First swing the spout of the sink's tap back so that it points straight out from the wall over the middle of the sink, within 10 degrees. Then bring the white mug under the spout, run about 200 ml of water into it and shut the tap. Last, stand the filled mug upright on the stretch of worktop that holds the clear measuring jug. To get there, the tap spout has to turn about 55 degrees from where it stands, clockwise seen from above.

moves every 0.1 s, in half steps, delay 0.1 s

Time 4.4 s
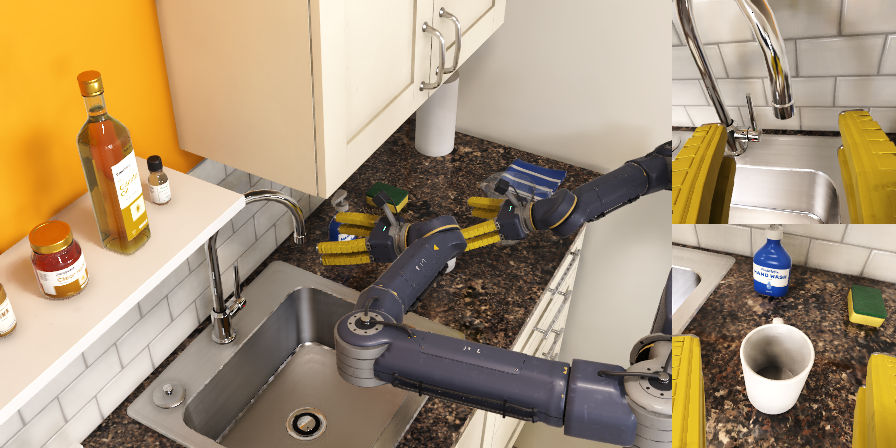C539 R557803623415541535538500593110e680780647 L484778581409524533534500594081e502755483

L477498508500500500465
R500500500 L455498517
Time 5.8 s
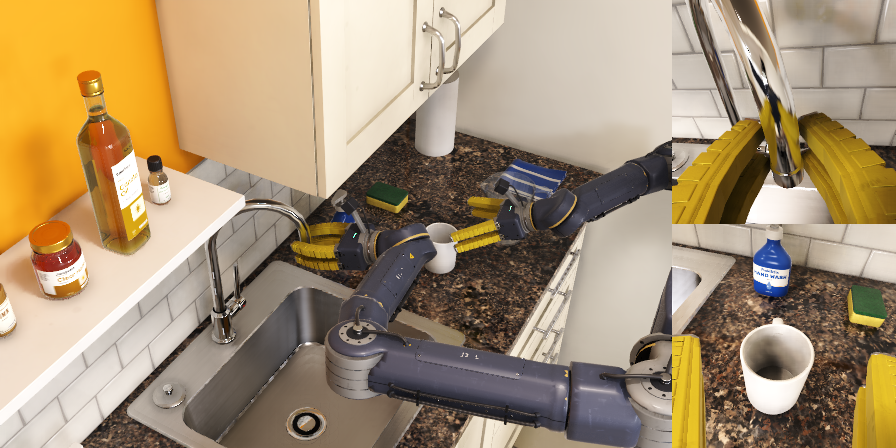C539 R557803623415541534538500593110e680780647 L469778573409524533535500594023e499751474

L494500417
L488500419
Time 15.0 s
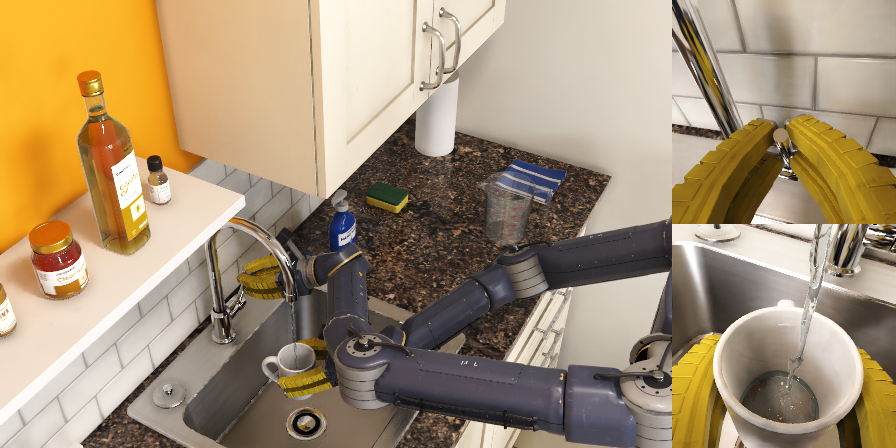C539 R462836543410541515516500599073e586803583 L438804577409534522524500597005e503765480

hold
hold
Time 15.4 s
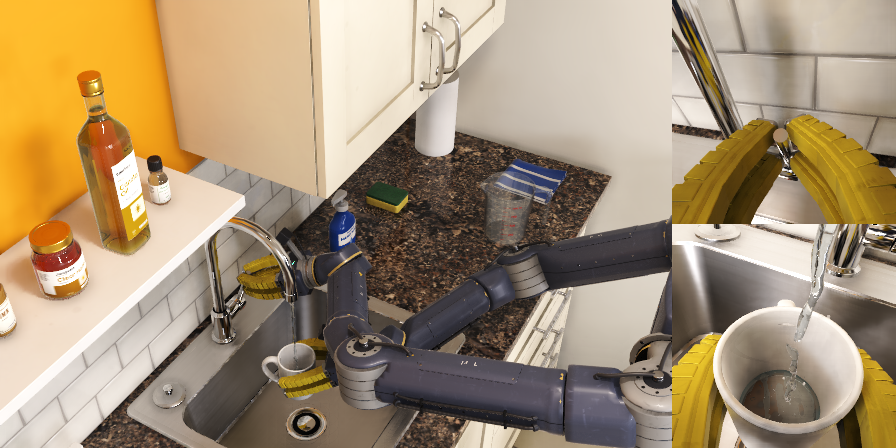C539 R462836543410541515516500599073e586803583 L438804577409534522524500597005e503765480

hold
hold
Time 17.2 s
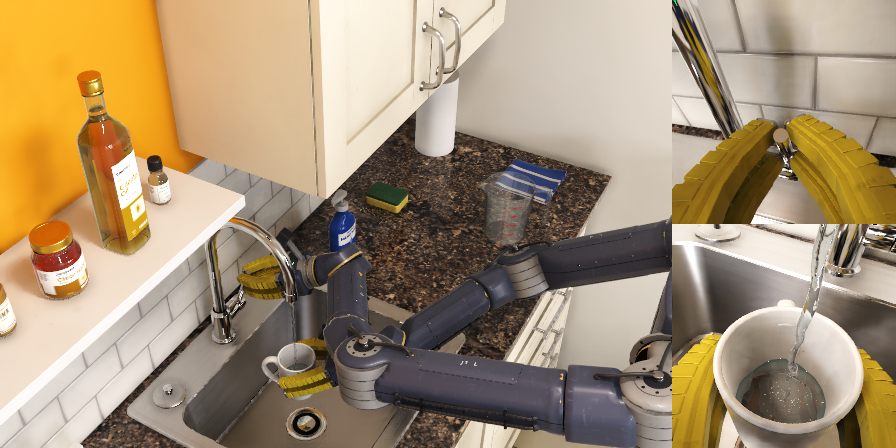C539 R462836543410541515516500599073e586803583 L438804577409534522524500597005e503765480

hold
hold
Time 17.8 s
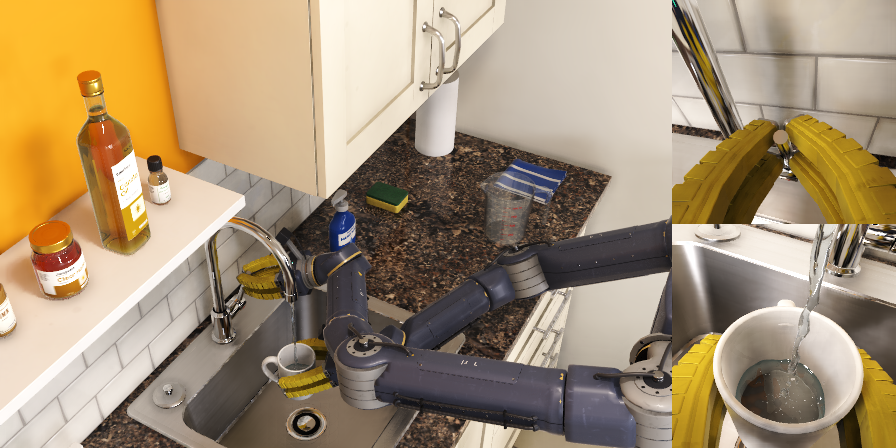C539 R462836543410541515516500599073e586803583 L438804577409534522524500597003e503765481

hold
hold
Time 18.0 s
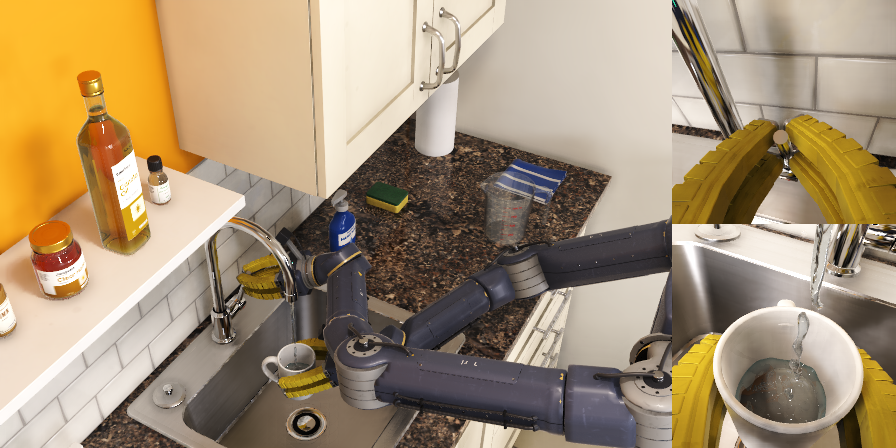C539 R462836543410541515516500599073e586803583 L438804577409534522524500597003e503765481

hold
hold
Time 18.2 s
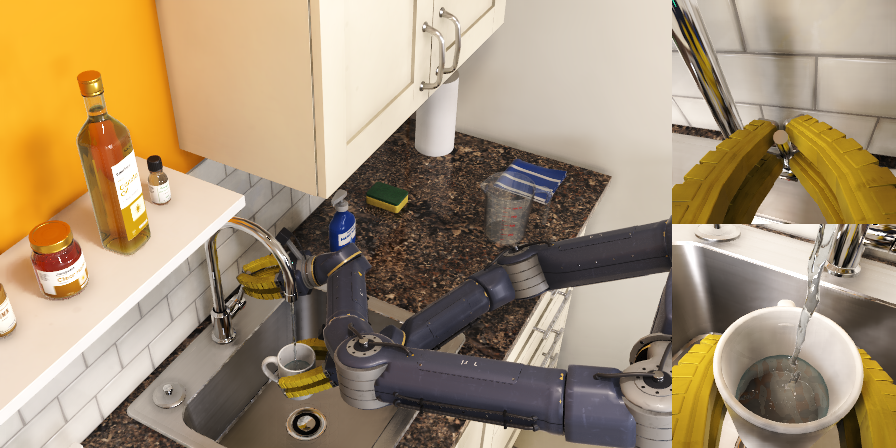C539 R462836543410541515516500599073e586803583 L438804577409534522524500597003e503765481

hold
hold
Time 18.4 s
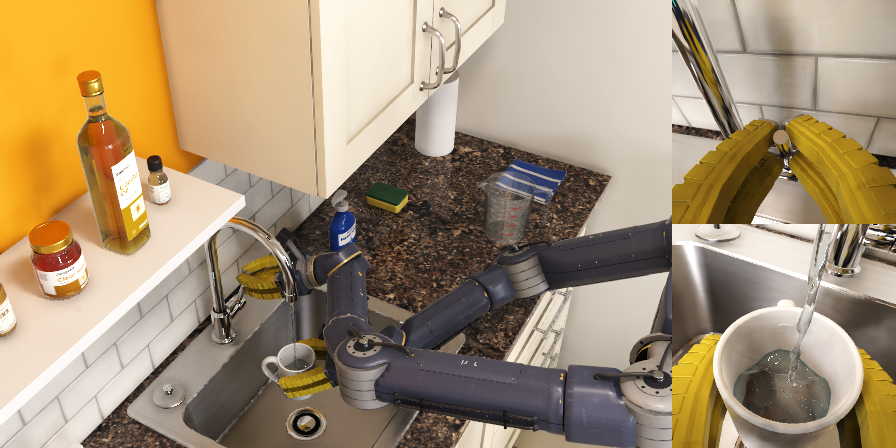C539 R462836543410541515516500599073e586803583 L438804577409534522524500597003e503765481

hold
hold
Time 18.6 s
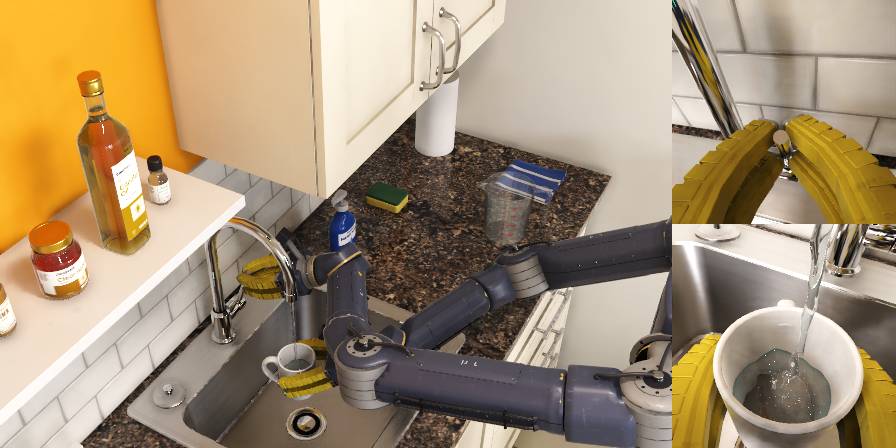C539 R462836543410541515516500599073e586803583 L438804577409534522524500597003e503765481

hold
hold
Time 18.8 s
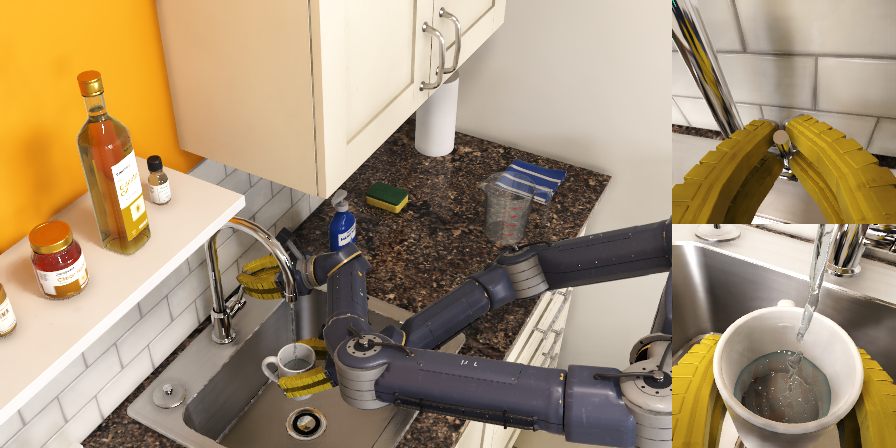C539 R462836543410541515516500599073e586803583 L438804577409534522524500597003e503765481

hold
hold
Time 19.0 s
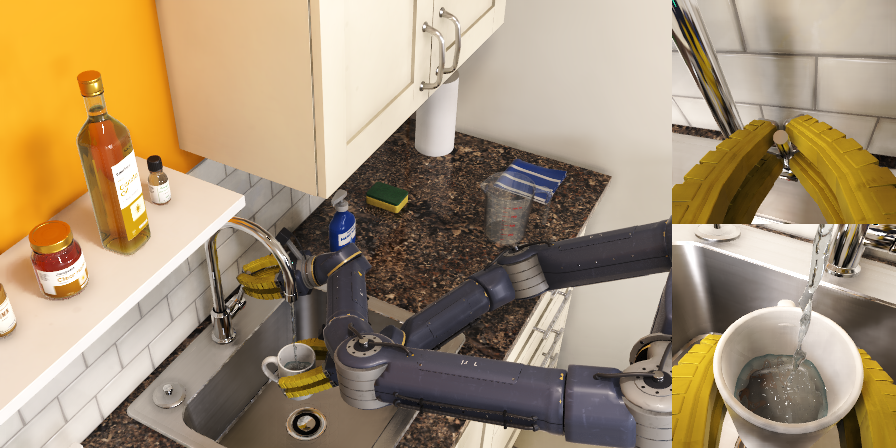C539 R462836543410541515516500599073e586803583 L438804577409534522524500597003e503765481

hold
hold
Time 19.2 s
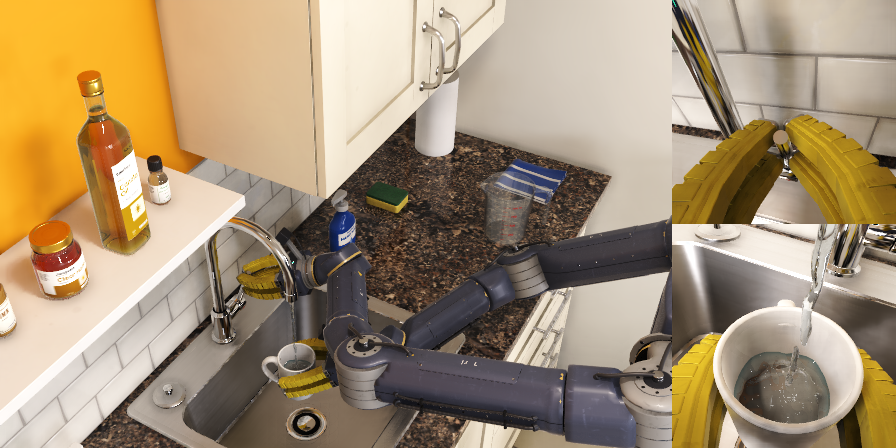C539 R462836543410541515516500599073e586803583 L438804577409534522524500597003e503765481

hold
hold
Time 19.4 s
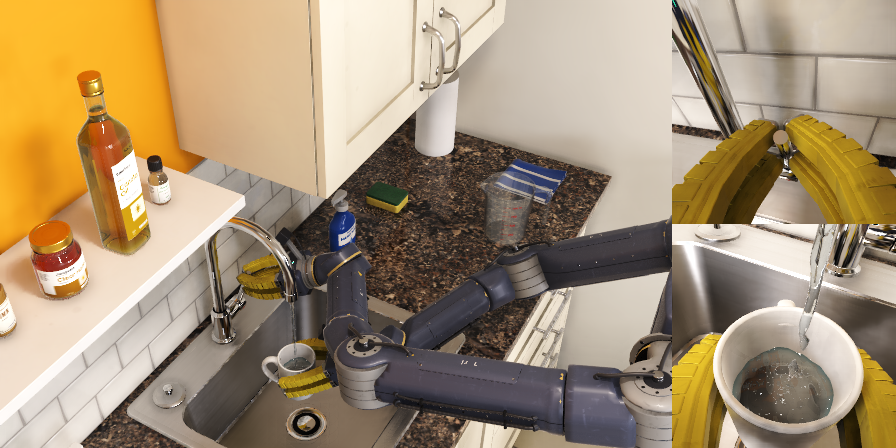C539 R462836543410541515516500599073e586803583 L438804577409534522524500597003e503765481

hold
hold
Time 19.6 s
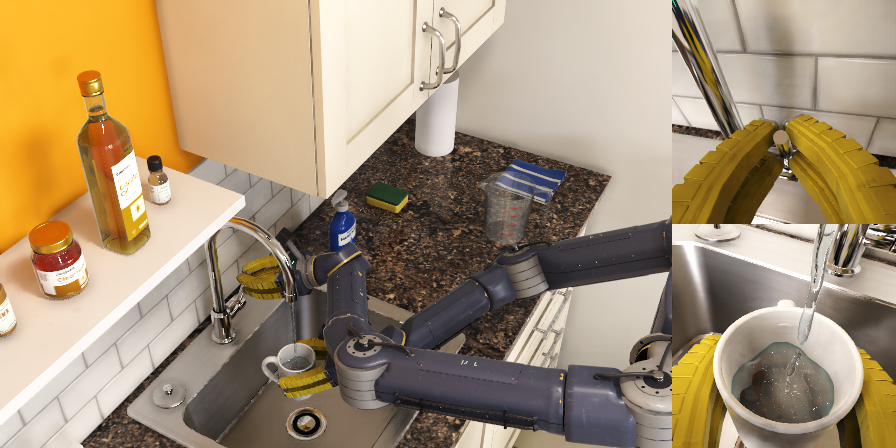C539 R462836543410541515516500599073e586803583 L438804577409534522524500597003e503765481

hold
hold
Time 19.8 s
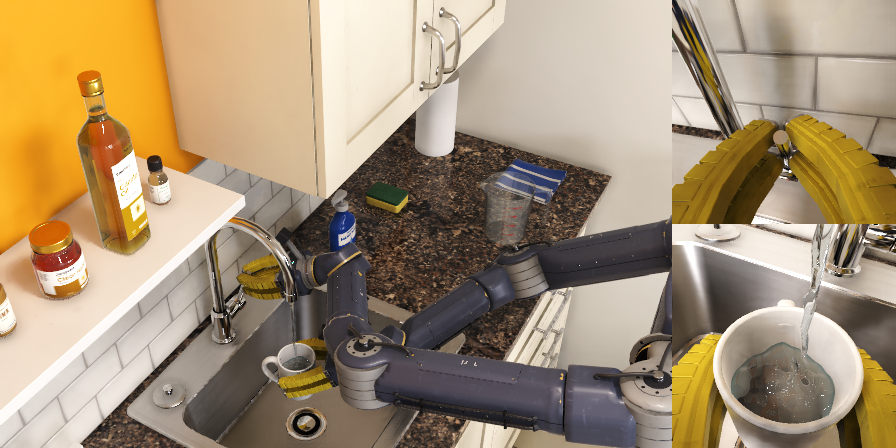C539 R462836543410541515516500599073e586803583 L438804577409534522524500597003e503765481

hold
hold
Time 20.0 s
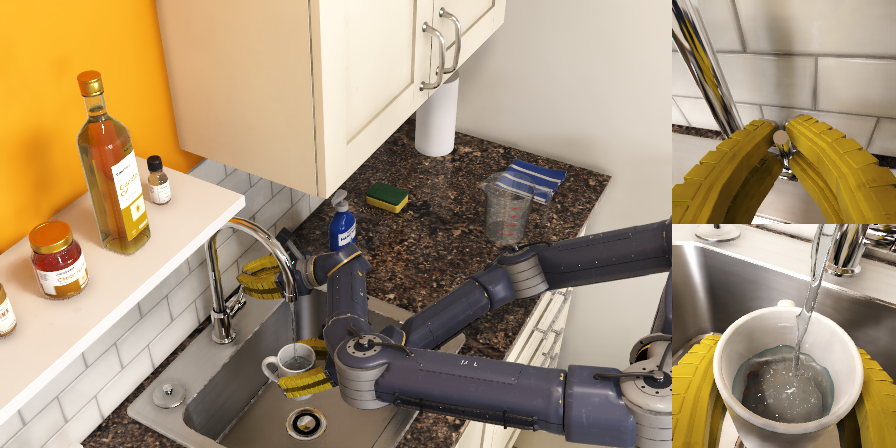C539 R462836543410541515516500599073e586803583 L438804577409534522524500597003e503765481

hold
hold
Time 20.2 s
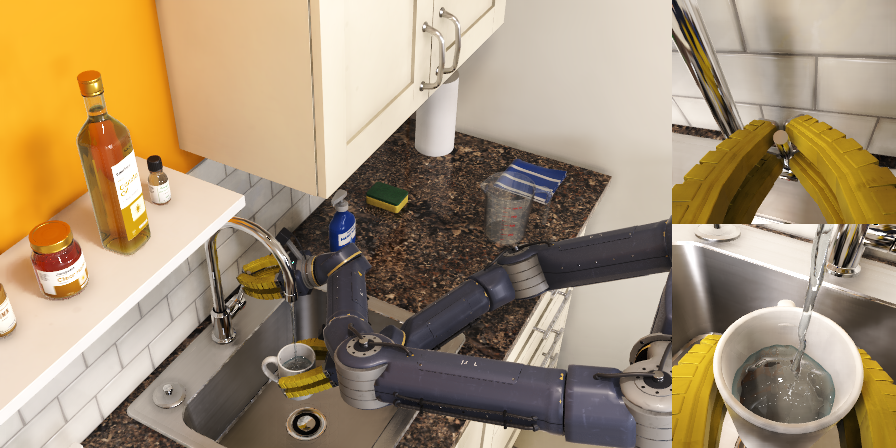C539 R462836543410541515516500599073e586803583 L438804577409534522524500597003e503765481

L502502500
L494500506498500498500
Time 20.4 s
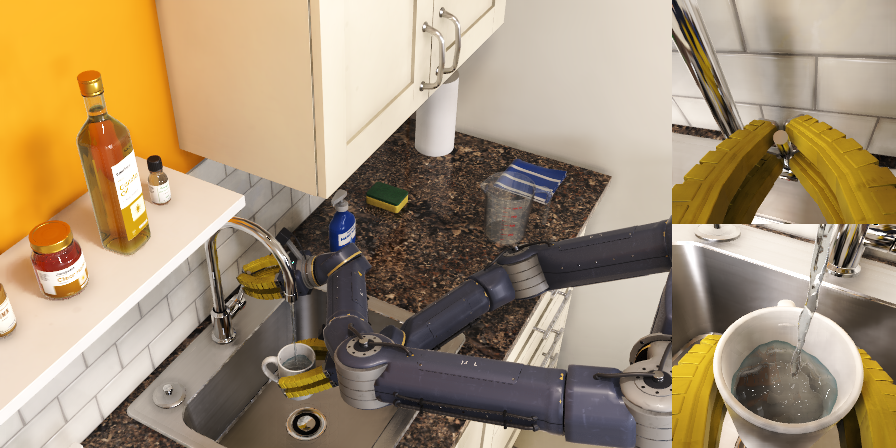C539 R462836543410541515516500599073e586803583 L438804577409534522524500597003e503765481

L483496511498500494500
L475494516499500492500
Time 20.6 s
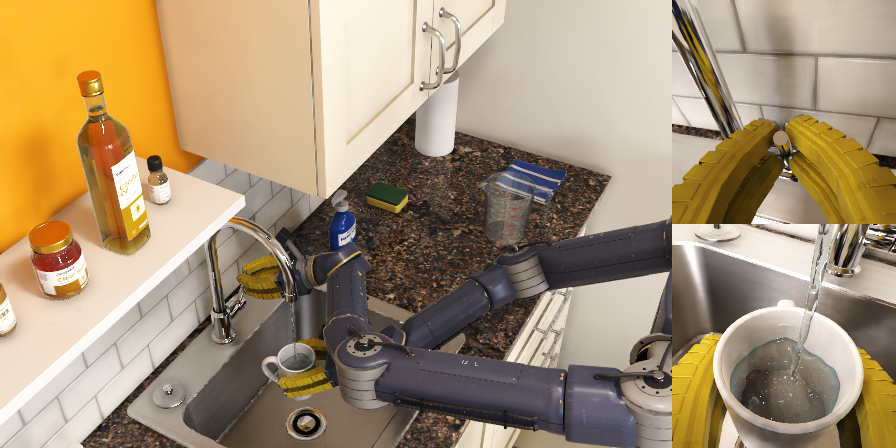C539 R462836543410540515516500599073e586803583 L437804578409535522523500597003e503765481

L469494520498500494500
L469496520498500496500
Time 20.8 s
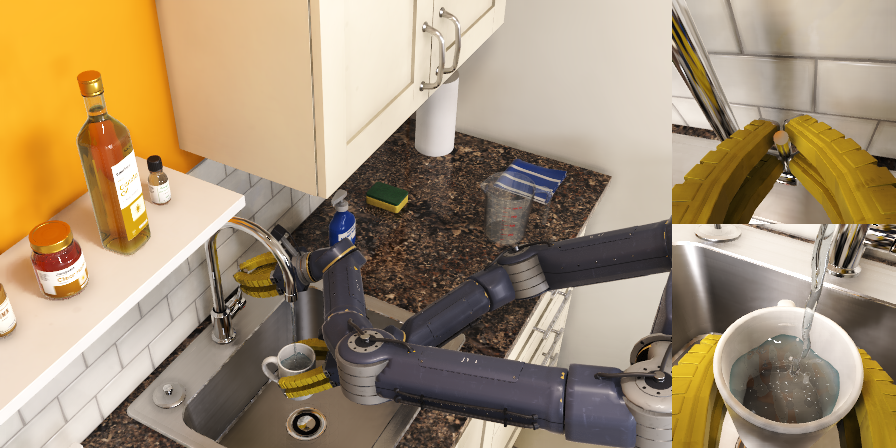C539 R462836543410540515516500599073e586803583 L435803579410538522523500597003e503764483

L471498520
L479498515
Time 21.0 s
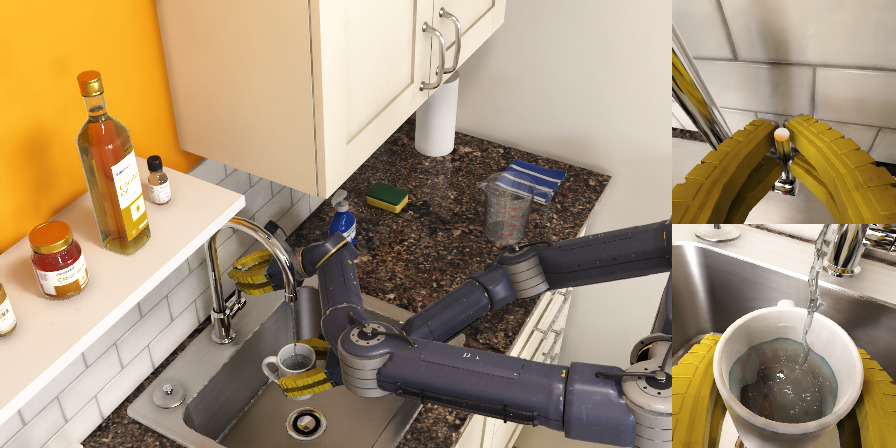C539 R462836543410540515516500599073e586803583 L432803581411541521523501597003e504762487

hold
hold
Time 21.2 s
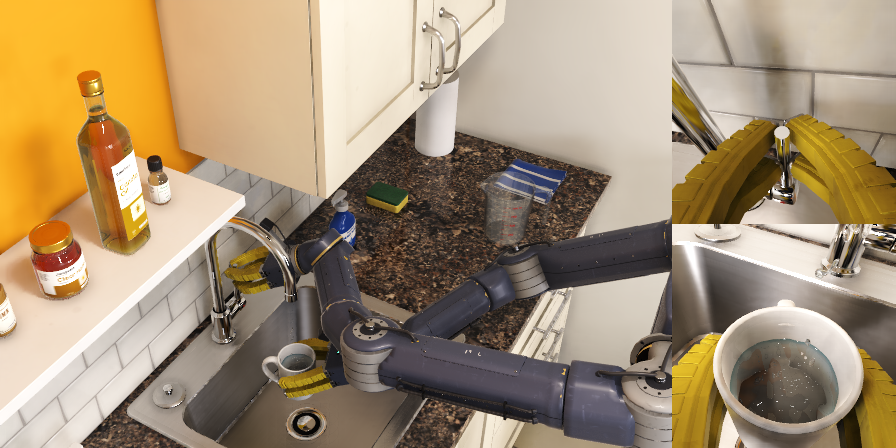C539 R462836543410540515516500599073e586803583 L431803581411542520523502597003e505762487

hold
L491496507504500502519
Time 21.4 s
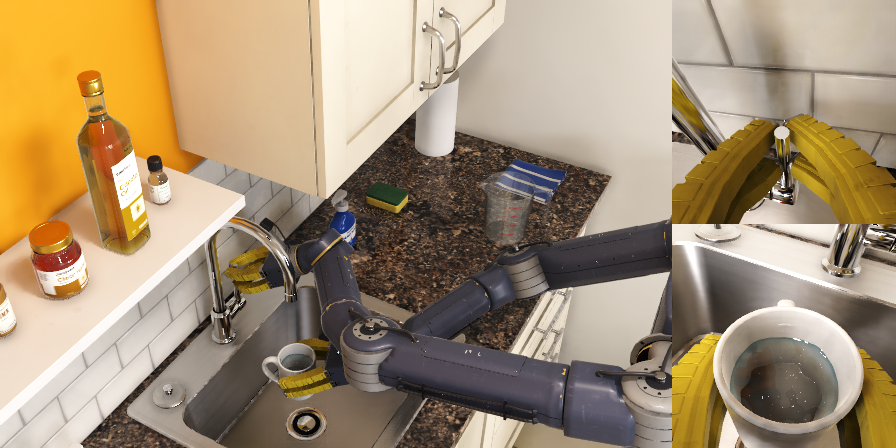C539 R462836543410540515516500599073e586803583 L431803581411542521523502597003e505762487

hold
hold
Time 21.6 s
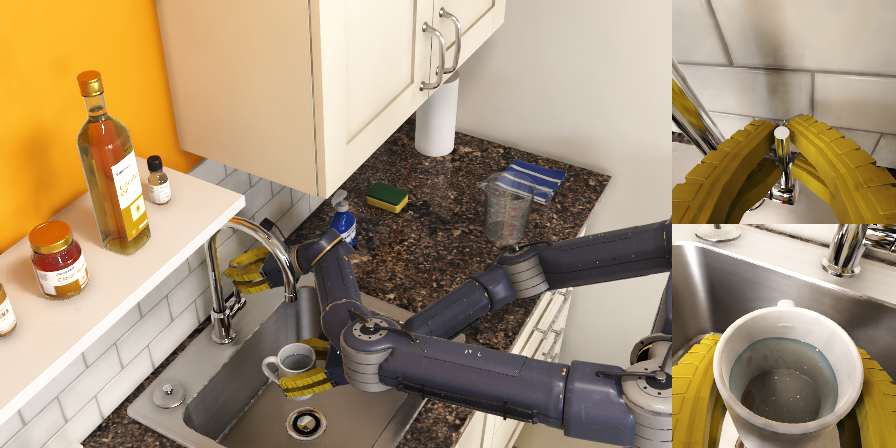C539 R462836543410540515516500599073e586803583 L431803581411542520523502597003e505762487

hold
hold
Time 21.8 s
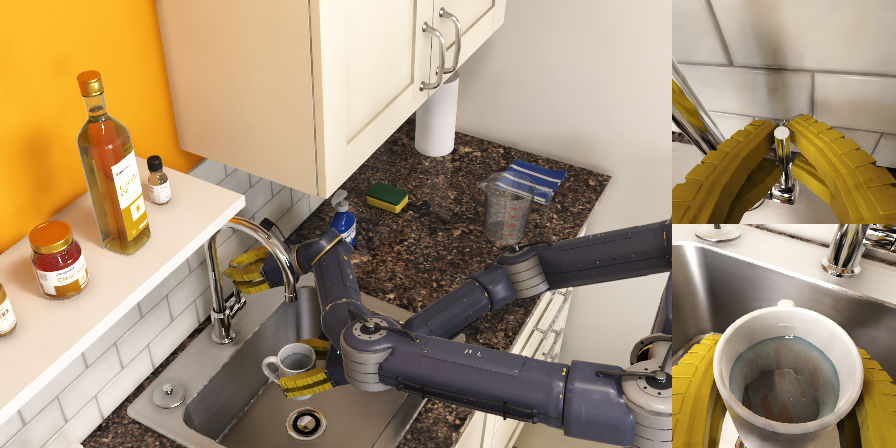C539 R462836543410540515516500599073e586803583 L431803581412542520523502597003e505762487

hold
L504498500502502500500
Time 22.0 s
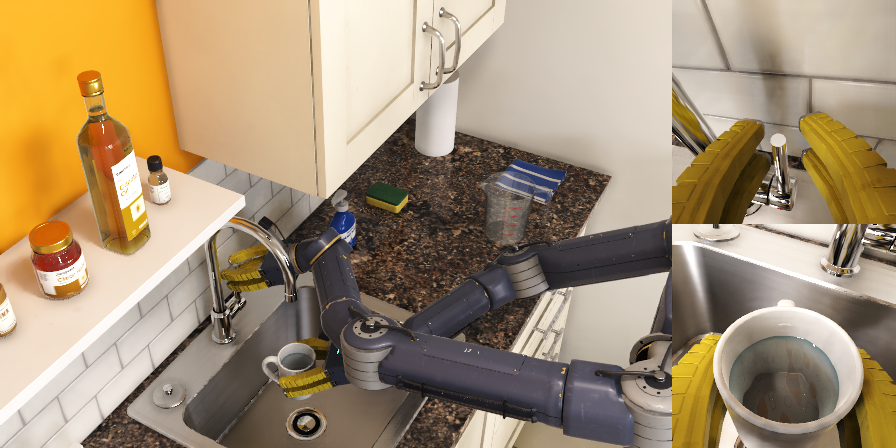C539 R462836543410541515516500599073e586803583 L430803582411541521523501597030e505762488

R500498500 L514486497500502498500
L527472492498500494500e489476481
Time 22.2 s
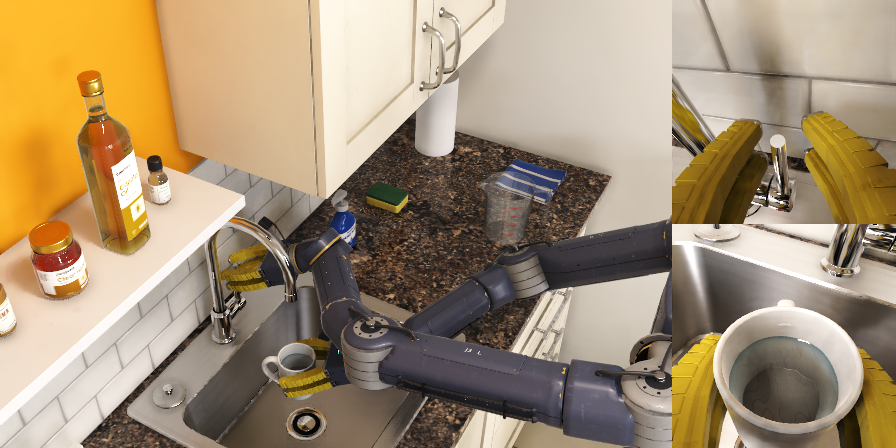C539 R462836543410541515516500599073e586803583 L430803582411541522524500597030e505762488

L541458487499500490500e486466477
R504498502 L549450485497500488500
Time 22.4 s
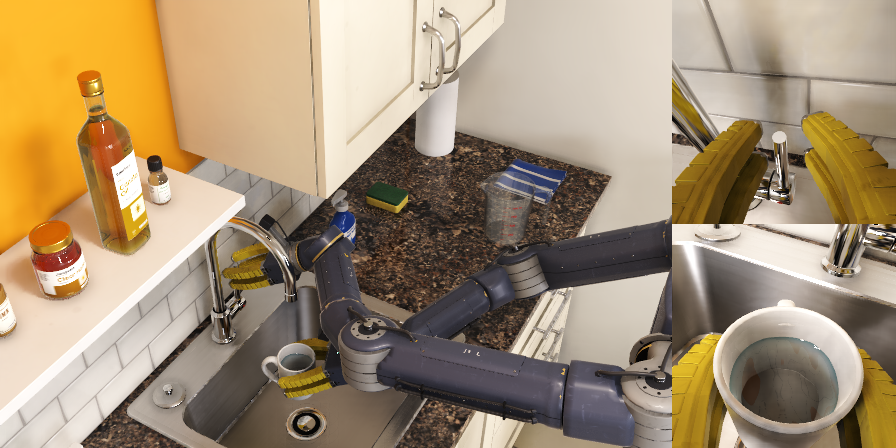C539 R462836543410541515516500599073e586803583 L433800581412542522524500597030e504760486

R515496513500498500500 L553448486497500488500
R532494528 L551450485497498488500
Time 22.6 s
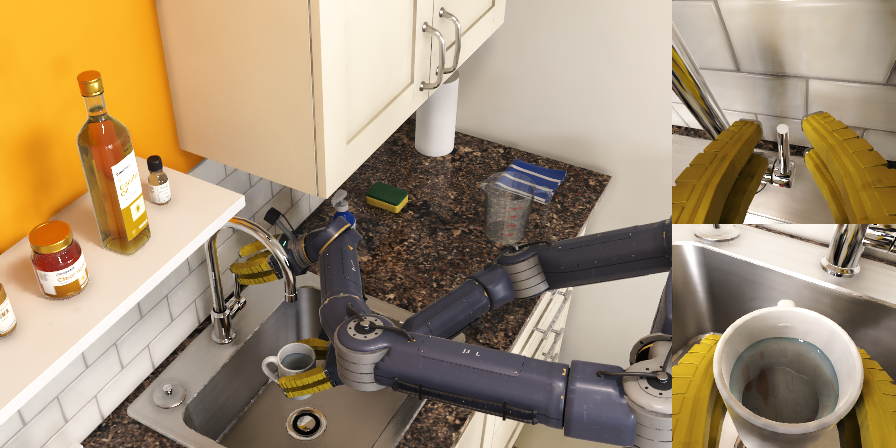C539 R462836543410541515516500599073e586803583 L438795580414546522524500597030e502757483

R547492547500498500500 L541458489497498490500
R554490556500496500500e545496577 L531468490496500494500
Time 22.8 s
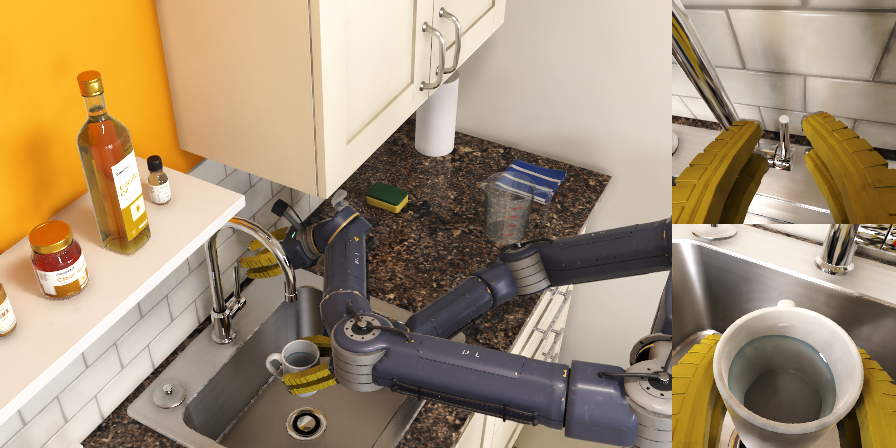C539 R465836546410541514515500599073e589803587 L443789578416550521524499597030e501754480

R560488562500496500500 L516482495498500496500
R564482561498496500500 L506494498
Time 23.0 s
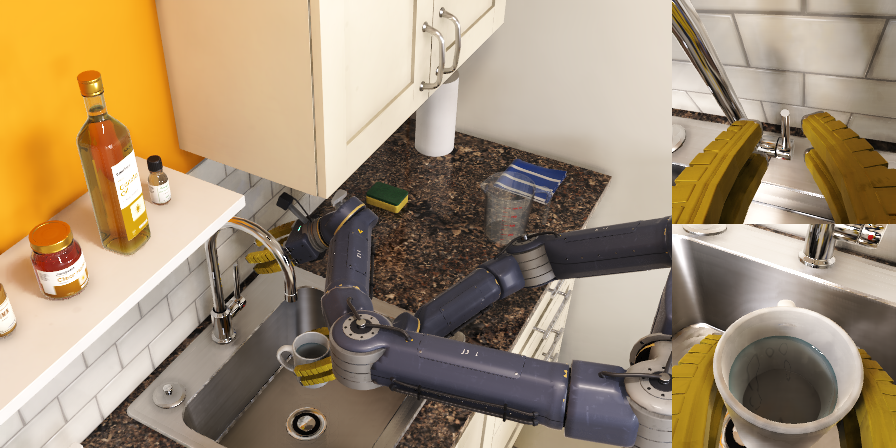C539 R471835552410540513514500599073e594803595 L447786577417552521524500597030e500751479

R564468557498496500500
R561454552500496500500
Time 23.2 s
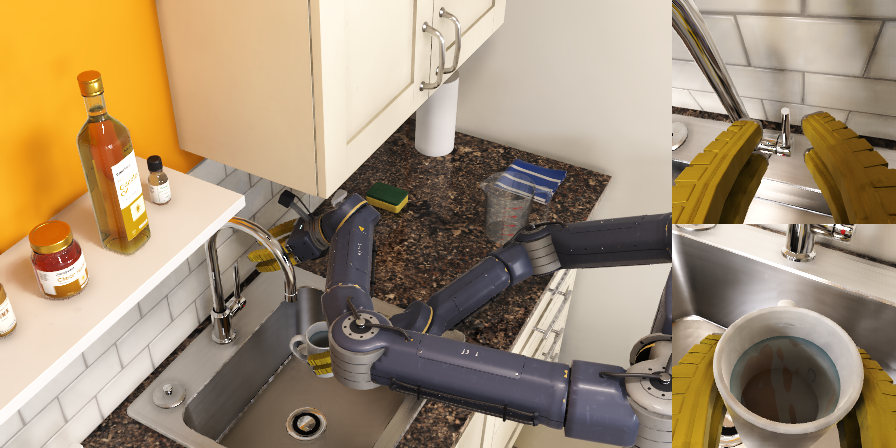C539 R478834558409541511513500599073e600803603 L447785577418553521524500597030e500751479

R557442544
R555438540500498500500
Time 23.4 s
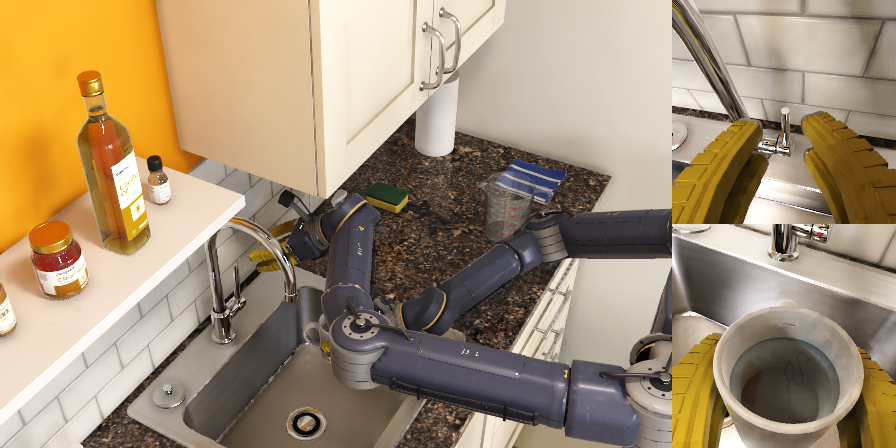C539 R484829563409541510511501599073e605801611 L448785577418553520524500597030e500751479

R559442542
R563454548500498500500
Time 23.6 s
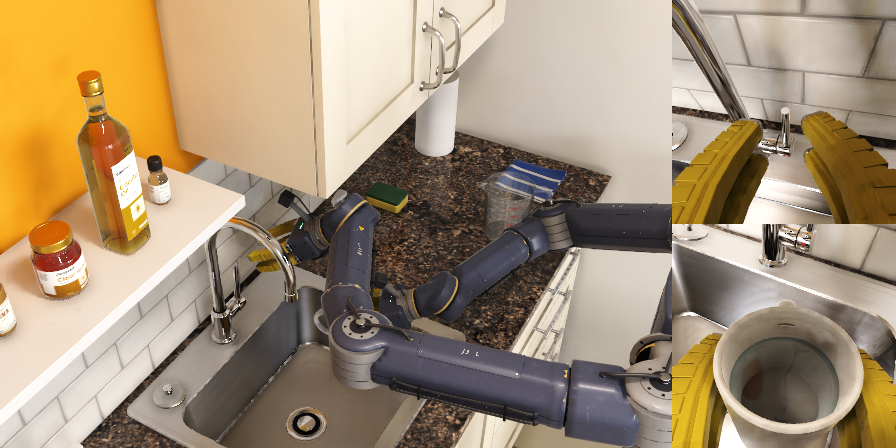C539 R492821569409541509510501599073e613796621 L447785577418553520524500597030e500751479

R564470557
R564484563500498500500
